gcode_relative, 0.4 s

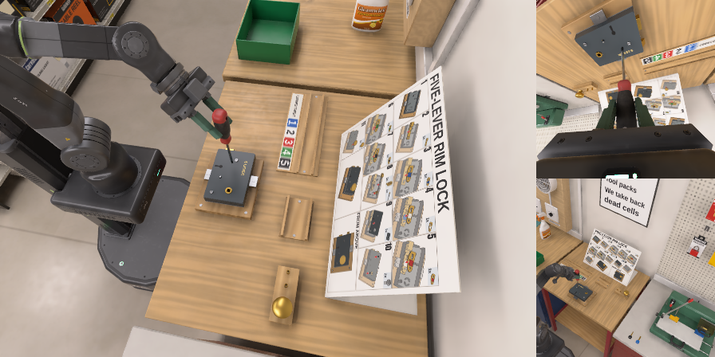R 479 3 1111, 66 -21 -72, 30 96 0, 32. Base. Camera 681 -398 1672, -12 46 -88, 98 18 -4

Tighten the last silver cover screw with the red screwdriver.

G91 G1 X-14.4 Y-33.3 Z-0.1 A-0.1 B-0.3 C18.8 S0.2
